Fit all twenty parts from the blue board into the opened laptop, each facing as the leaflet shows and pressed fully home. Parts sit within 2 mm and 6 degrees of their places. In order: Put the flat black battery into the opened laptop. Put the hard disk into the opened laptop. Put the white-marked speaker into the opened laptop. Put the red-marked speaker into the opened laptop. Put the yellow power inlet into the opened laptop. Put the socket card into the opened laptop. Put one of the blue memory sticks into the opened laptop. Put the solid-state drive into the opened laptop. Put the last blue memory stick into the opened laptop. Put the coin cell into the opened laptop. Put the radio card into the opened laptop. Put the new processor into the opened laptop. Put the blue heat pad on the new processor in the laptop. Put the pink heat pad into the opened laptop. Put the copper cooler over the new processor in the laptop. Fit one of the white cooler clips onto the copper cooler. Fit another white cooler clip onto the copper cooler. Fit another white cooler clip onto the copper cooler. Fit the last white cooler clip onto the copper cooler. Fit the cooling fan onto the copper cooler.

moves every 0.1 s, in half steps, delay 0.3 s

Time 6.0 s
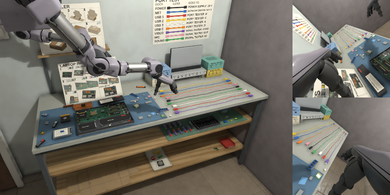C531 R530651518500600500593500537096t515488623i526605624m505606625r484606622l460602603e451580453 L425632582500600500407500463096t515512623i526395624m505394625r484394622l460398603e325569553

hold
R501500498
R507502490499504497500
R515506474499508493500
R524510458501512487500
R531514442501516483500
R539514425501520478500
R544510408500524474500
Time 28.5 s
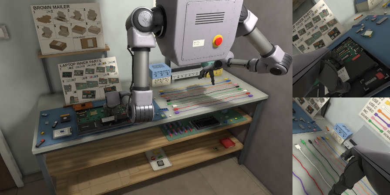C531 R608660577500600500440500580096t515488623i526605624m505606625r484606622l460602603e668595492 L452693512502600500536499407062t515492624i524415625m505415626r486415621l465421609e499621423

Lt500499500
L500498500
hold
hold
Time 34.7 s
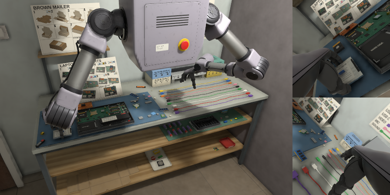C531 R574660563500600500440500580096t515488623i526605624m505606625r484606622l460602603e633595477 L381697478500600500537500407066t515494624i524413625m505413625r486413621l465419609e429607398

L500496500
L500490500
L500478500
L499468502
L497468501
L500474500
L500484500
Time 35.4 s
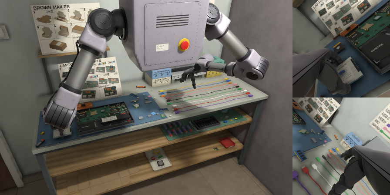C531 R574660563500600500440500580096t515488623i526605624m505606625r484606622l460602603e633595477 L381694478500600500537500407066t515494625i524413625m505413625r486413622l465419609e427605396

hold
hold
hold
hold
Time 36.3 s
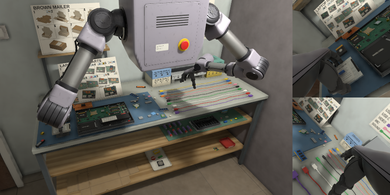C531 R573660563500600500440500580096t515488623i526605624m505606625r484606622l460602603e633595477 L383689479500600500537500407066t515494625i524413625m505413625r486413622l465419609e428604394

L595500543
L587500540500502500500
L575502534
L553506525
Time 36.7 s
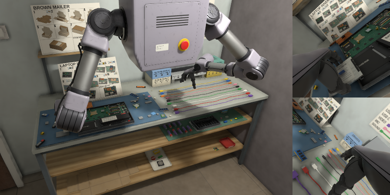C531 R574660563500600500440500580096t515488623i526605624m505606625r484606622l460602603e633595477 L400689487500600500537500407066t515494625i524413625m505413625r486413622l465419609e447613398

L529508514
hold
L500500500
hold
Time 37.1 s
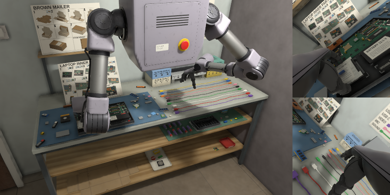C531 R574660563500600500440500580096t515488623i526605624m505606625r484606622l460602603e633595477 L414690493500600500536500407066t515494625i524413625m505413625r486413622l465419609e460618404

hold
hold
hold
hold
L500504500
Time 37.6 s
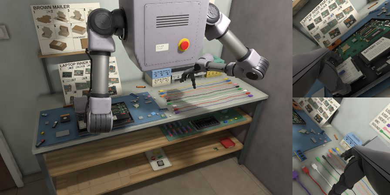C531 R574660563500600500440500580096t515488623i526605624m505606625r484606622l460602603e633595477 L415691493500600500536500407066t515494625i524413625m505413625r486413622l465419609e460618404

L499510502
L499512502501500503500
L500512500
L501512498
L500512500
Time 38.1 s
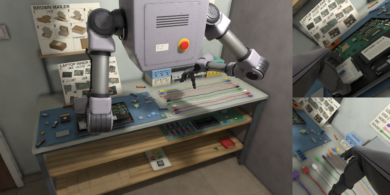C531 R574660563500600500440500580096t515488623i526605624m505606625r484606622l460602603e633595477 L414692494499600500536500407066t515494625i524413625m505413625r486413622l465419609e461619404

L499508502
L500504500
L500502500
hold
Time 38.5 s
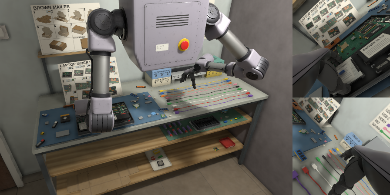C531 R574660563500600500440500580096t515488623i526605624m505606625r484606622l460602603e633595477 L414695494499600500536500407066t515494625i524413625m505413625r486413622l465419609e461619405

hold
Lt500491500i500505500m500503500
Lt500497500i500502500m500501500r500501500
Lt500501500i500499500m500499500r500499500
Ll500499500
Lt500501500i500499500m500499500r500498500l500498500
Li500499500m500499500
Lt500503500i500497500m500497500r500497500l499497500
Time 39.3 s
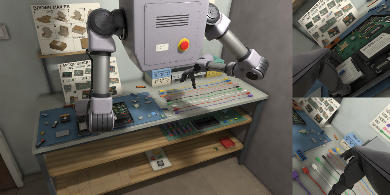C531 R574660563500600500440500580096t515488623i526605624m505606625r484606622l460602603e633595477 L414695494499600500536500407070t515496624i524411625m505411625r485411622l464417609e461619406

Lt500504500i500496500m500496500r500496500
Lt500503500i500496500m500496500r500496500l499496500
Ll499496500
Li500497500
L500498500i500496500
hold
L499498502
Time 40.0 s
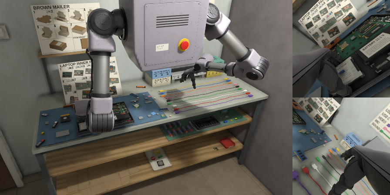C531 R574660563500600500440500580096t515488623i526605624m505606625r484606622l460602603e633595477 L415695493499600500536500407075t515499624i524409625m505408625r485407622l463411609e462619405

L499496502i500496499
L499492502i500495499
L498490499i500500499l500498499
L499486497i500502500l499497499
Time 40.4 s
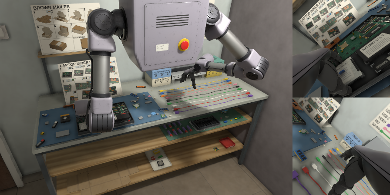C531 R574660563500600500440500580096t515488623i526605624m505606625r484606622l460602603e633595477 L414695494499600500536500407077t515499624i525406625m505407625r485407622l463411609e461619405

L500484500
L502484501
L500486500
L500490500
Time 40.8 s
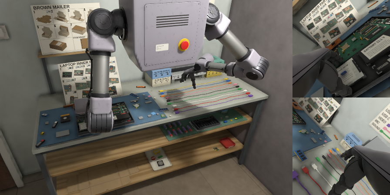C531 R574660563500600500440500580096t515488623i526605624m505606625r484606622l460602603e633595477 L414692493499600500536500407078t515499624i525407625m505407625r485407622l463409609e461618404

hold
hold
hold
hold
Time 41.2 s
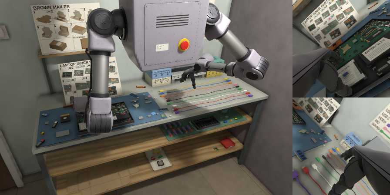C531 R574660563500600500440500580096t515488623i526605624m505606625r484606622l460602603e633595477 L414690494499600500536500407077t515499624i525407625m505407625r485407622l462408608e461618403

Lt500501500i500498501m500506499r500501500
Lt500505500i500494501m500526491r501517497l502507502
Lt500510499i501492500m500542473r504544480l507531499
Lt500511499i501491499m500539458r503548460l511553479
Lm500523460r502533450l509545454
Lt500504499r500512468l504521457
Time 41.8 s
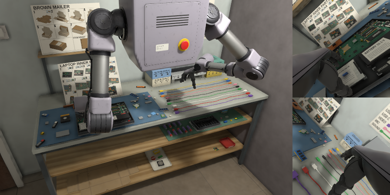C531 R574660563500600500440500580096t515488623i526605624m505606625r484606622l460602603e633595477 L414690493499600500536500407072t515504624i525401626m505433615r487427617l465419611e461618403

Ll500501474
Lm500501497r500500494l500500492
L497500501t501494501i500502500l500500495
L485500500500502500500t501490501i500505501l500500497
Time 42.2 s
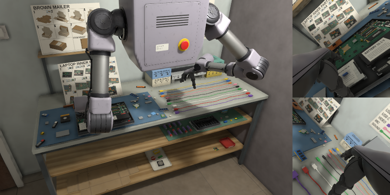C531 R574660563500600500440500580096t515488623i526605624m505606625r484606622l460602603e633595477 L414690493499600500536500407072t515512623i526395625m505456576r489460570l473463564e461618403

L467500501500504500500t500488501i499508501
L439500505500506500500t500489500i499509500
L417500506501508498500i499510500
L404498507500510500500t500493500i499510500
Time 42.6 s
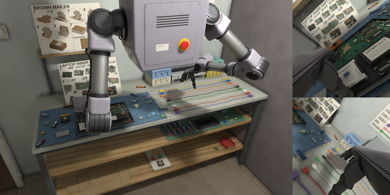C531 R574660563500600500440500580096t515488623i526605624m505606625r484606622l460602603e633595477 L411690494499600500535500406060t515503624i525400626m505457575r489460566l473463560e457618403

L399498507502510501500t500493500i500504500m500500499
L397498508502512501500t500489500i499507500m500500497r500500498l500500498
L395498507500512500500t500499500i500502500m500500499r500500501l500499500
L397498506500510500500i500502500m500500501r500500501l500500501
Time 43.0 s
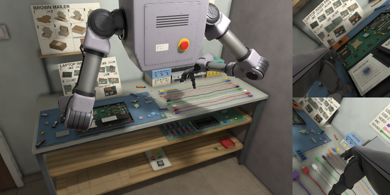C531 R574660563500600500440500580096t515488623i526605624m505606625r484606622l460602603e633595477 L392690495500600501528501404044t515493624i524412626m505457574r489460566l473463560e436614405

L402500506502510501500r500500501l500500501
L411502505502508501500
L421502507500508500500t500501500
L448504504
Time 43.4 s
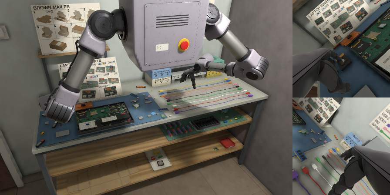C531 R574660563500600500440500580096t515488623i526605624m505606625r484606622l460602603e633595477 L370690496500600501520501402041t515491624i524415626m505457574r489460566l473462560e419609413

L473506502500502500500
L492506499
hold
hold
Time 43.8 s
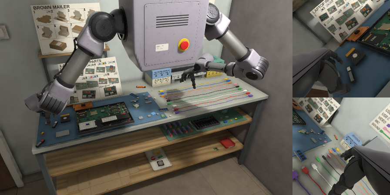C531 R573660563500600500440500580096t515488623i526605624m505606625r484606622l460602603e633595477 L358690497500600502516502401042t515492624i524415626m505457574r489460566l473462560e412608422

hold
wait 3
L506506502500502500500
L510514502
L514522504
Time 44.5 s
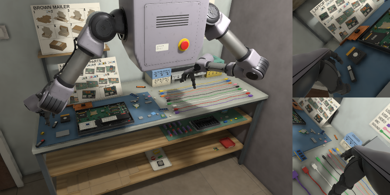C531 R574660563500600500440500580096t515488623i526605624m505606625r484606622l460602603e633595477 L357691497500600502516502401042t515492624i524415626m505457574r489460566l473462560e412608422

L514526504
L510524502
L504518500
L500512500
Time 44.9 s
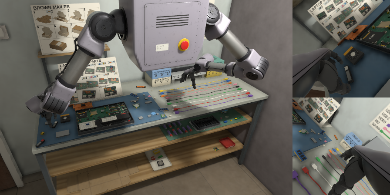C531 R574660563500600500440500580096t515488623i526605624m505606625r484606622l460602603e633595477 L360695498500600502515502401042t515492624i524415626m505457574r489460566l473462560e414610424

L499508502
hold
L500500500500502500500
Lt500499500i500502500
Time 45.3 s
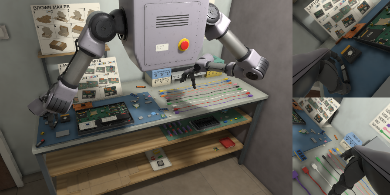C531 R574660563500600500440500580096t515488623i526605624m505606625r484606622l460602603e633595477 L361698498500600502515502401042t515492624i524415626m505457574r489460566l473462560e415611426

Lt500495500i500505500
hold
Li500505500
Lt500497500i500505500
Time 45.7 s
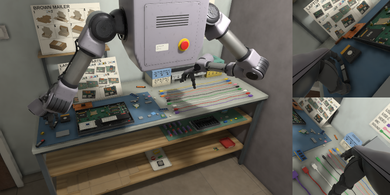C531 R574660563500600500440500580096t515488623i526605624m505606625r484606622l460602603e633595477 L360698498500600502514502401040t515491624i524417626m505457574r489460566l473462560e415611426

Lt500502500i500501500
Lt500497500i500503500m500500499l500500499
Lt500493500i499506499m500500497r500500497l500500497
Lt500493500
Lt500493500i499508499m500500497r500500497
Lm500500497r500500497l500500498
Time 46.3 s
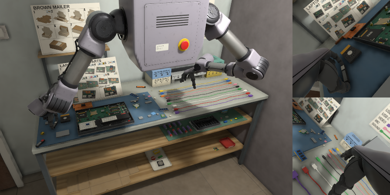C531 R574660563500600500440500580096t515488623i526605624m505606625r484606622l460602603e633595477 L361698498500600502514502401035t515488624i523421626m505457573r489460565l473462559e415611426

Lm500500497r500500497l500500498
Lt501493499m500500497r500500497l500500498
Lm500500497r500499497l500500498
L500494500
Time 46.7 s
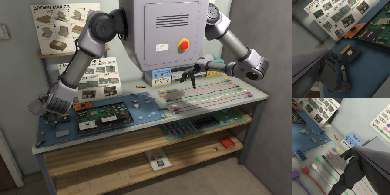C531 R574660563500600500440500580096t515488623i526605624m505606625r484606622l460602603e633595477 L361698498500600502514502401034t514488624i523422625m505456569r489460561l473462556e415611426

L500484500m500500497l500499498
L501468498t502493500m500499498r500499499
L500454500
L500456500
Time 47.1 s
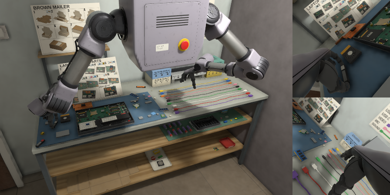C531 R574660563500600500440500580096t515488623i526605624m505606625r484606622l460602603e633595477 L361696498500600502514502401034t514488624i523422625m505456566r488459558l473462553e415610425

L500466500
L500480500
hold
hold
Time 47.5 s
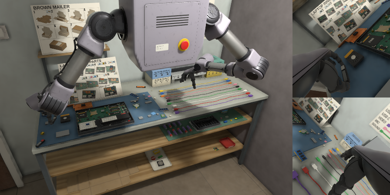C531 R574660563500600500440500580096t515488623i526605624m505606625r484606622l460602603e633595477 L361688498500600501514501401035t515488624i523422625m505456565r488458558l473461553e413607419

hold
L512500498500504500500
L529500499500512500500
L551500498498522499500
L570500499498530499500
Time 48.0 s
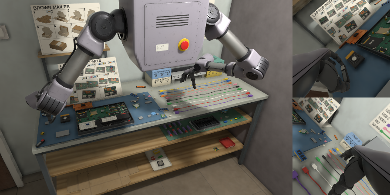C531 R574660563500600500440500580096t515488623i526605624m505606625r484606622l460602603e633595477 L361687498500600502514502401035t515488624i523422625m505456565r488458558l473461553e412607418

L581500498499534497500
L588500497499536497500
L588500498501536498500
L586500498499536497500
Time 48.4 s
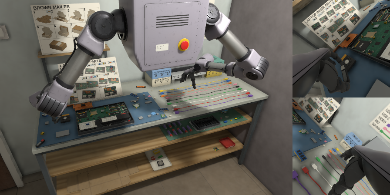C531 R574660563500600500440500580096t515488623i526605624m505606625r484606622l460602603e633595477 L373687498500600501497501400035t515488624i523422625m505456565r488458558l473461553e415607414

L586500498499538497500
L586500498499538497500t500492500l500499499
L588500498499538497500
L588500498499536497500
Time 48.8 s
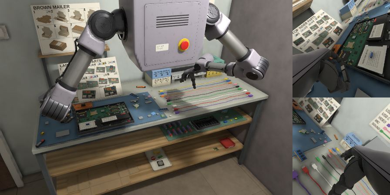C531 R574660563500600500440500580096t515488623i526605624m505606625r484606622l460602603e633595477 L391687497501600500470500405035t515488624i523422625m505456565r488458558l473461553e421609410

L585500499499536497500
L588500498498538499500
L588500498498538499500
L586500498499536497500
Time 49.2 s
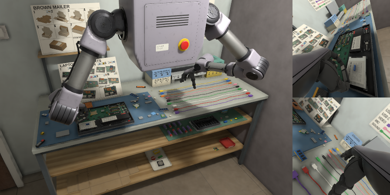C531 R574660563500600500440500580096t515488623i526605624m505606625r484606622l460602603e633595477 L410687497502600499445500416035t514488625i523422625m505456565r488458558l472460552e430614410

L583500499499536497500
L581500498499536497500
L574506499499530497500
L556512500498524499500
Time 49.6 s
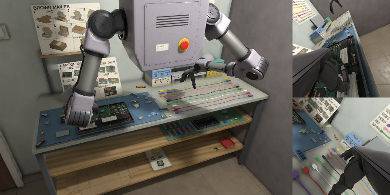C531 R574660563500600500440500580096t515488623i526605624m505606625r484606622l460602603e633595477 L429687496502600498425500434035t514488625i523422625m505456565r488458558l472460552e444620414

L532516501498514499500
L513516499
L503510499498502499500
hold
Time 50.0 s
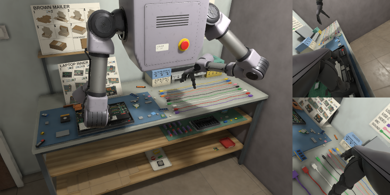C531 R574660563500600500440500580096t515488623i526605624m505606625r484606622l460602603e633595477 L443688496502600497413500452035t514488625i523422625m505456565r488458558l472460552e456624419

hold
hold
hold
L500500500
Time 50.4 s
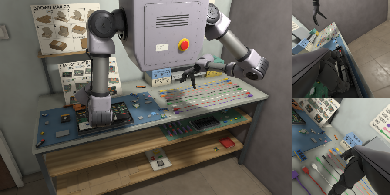C531 R574660563500600500440500580096t515488623i526605624m505606625r484606622l460602603e633595477 L444690496502600496412500453035t514488625i523422625m505456565r488458558l472460552e457624420

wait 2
L500504500502498501500
L497508501
L498510499502498501500t502493499
L497512501502498501500
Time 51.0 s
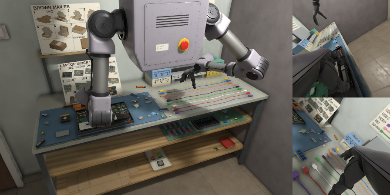C531 R574660563500600500440500580096t515488623i526605624m505606625r484606622l460602603e633595477 L444690496502600497412500452035t514488625i523422625m505456565r488458558l472460552e457624420

L500512500
L500510500
L500508500
L500508500
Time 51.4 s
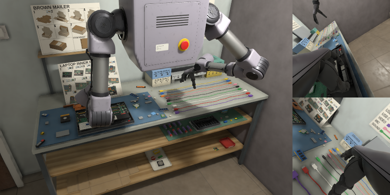C531 R574660563500600500440500580096t515488623i526605624m505606625r484606622l460602603e633595477 L443693496502600498413501451035t515488624i523422625m505456565r488458558l472460552e457624420

L500508500
L500506500
hold
hold
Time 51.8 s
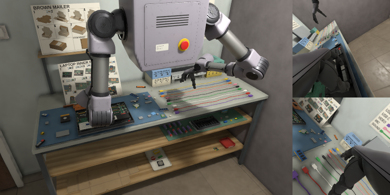C531 R574660563500600500440500580096t515488623i526605624m505606625r484606622l460602603e633595477 L443695496502600498413501451035t515488624i523422625m505456565r488458558l472460552e457624421

hold
Lt501496500i500504500
Lt500499500i500500501
L500500500t500501500i500499500
hold
Lt500501500i500499499
Lt500502500i500499500
Lt500505500i500496500
Lt500504500
Lt500502500i500497500m500501504r500501503l500501503
Lt500499500i500498500m500500506r500501505l500501505
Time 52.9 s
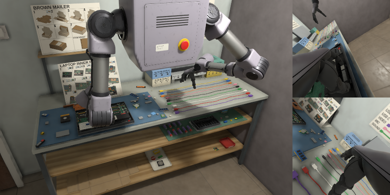C531 R574660563500600500440500580096t515488623i526605624m505606625r484606622l460602603e633595477 L443695496502600498413501451039t515491624i524419625m505456565r488458558l472460552e457624421

Lm500500506r500501506l500502505
Lm500500505r500501505l500501504
L500498500m500501504l500501503
L500496500r500500502
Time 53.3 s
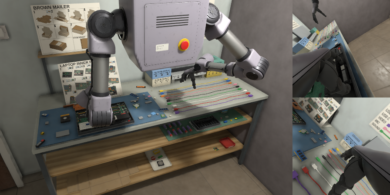C531 R574660563500600500440500580096t515488623i526605624m505606625r484606622l460602603e633595477 L443695496502600498413501451042t515492624i524415625m505456570r489459562l473462556e457624421

L500494500r500500501
L500492500l500500501
L498490499t500501500
L496488498500498500500
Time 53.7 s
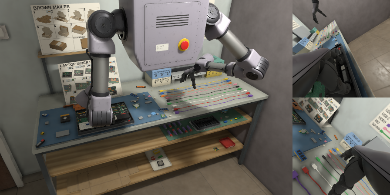C531 R574660563500600500440500580096t515488623i526605624m505606625r484606622l460602603e633595477 L443694496502600498413501451041t515492624i524415625m505457574r489460566l473463559e457624421

L483484493500494500500
L463484484500490500500
L439486474500484500500
L419494465502478501500
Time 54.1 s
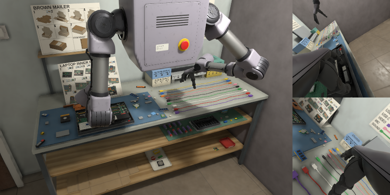C531 R574660563500600500440500580096t515488623i526605624m505606625r484606622l460602603e633595477 L442691496502600498414500450042t515493624i524415625m505457574r489460566l473463560e455624419

L406498460502474501500
L403500458502472501500
L401500458502472501500
L401502458500472500500
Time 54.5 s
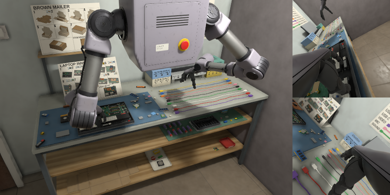C531 R574660563500600500440500580096t515488623i526605624m505606625r484606622l460602603e633595478 L426689489501600499422500437042t515493624i524415625m505457574r489460566l473463560e438616408

L402500460500472500500
L404500461502474501500
L403500458502474501500
L401500458502472501500
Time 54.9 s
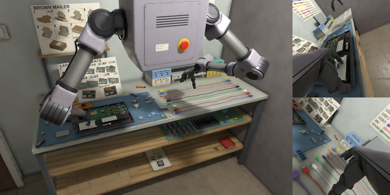C531 R574660563500600500440500580096t515488623i526605624m505606625r484606622l460602603e633595477 L405689480502600499437500422042t515493624i524415625m505457574r489460566l473463560e419603401

L403500458502472501500
L402500460501472503500
L404500461499474502500
L404502461500474500500
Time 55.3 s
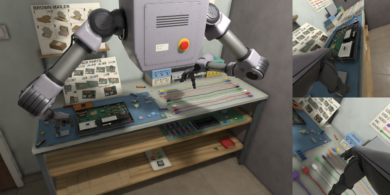C531 R574660563500600500440500580096t515488623i526605624m505606625r484606622l460602603e633595477 L384689471502600501454501411042t515493624i524415625m505457574r489460566l473463560e407592400

L408502461500474500500
L417502465500476500500
L437506473500482500500
L465508485499490502500
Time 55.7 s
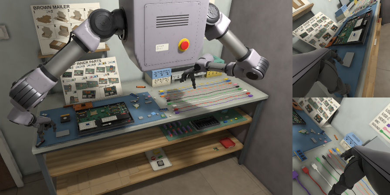C531 R574660563500600500440500580096t515488623i526605624m505606625r484606622l460602603e633595477 L363690463501600501472501404042t515493624i524415625m505457574r489460566l473463560e402588404

L485506494499496502500
L494504498
L498502499
L500500500
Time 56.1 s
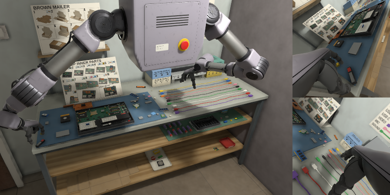C531 R574660563500600500440500580096t515488623i526605624m505606625r484606622l460602603e633595477 L354691459501600501481502402042t515493624i524415625m505457574r489460566l473463560e401590408

hold
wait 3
L504506500
L510514498
L514522497
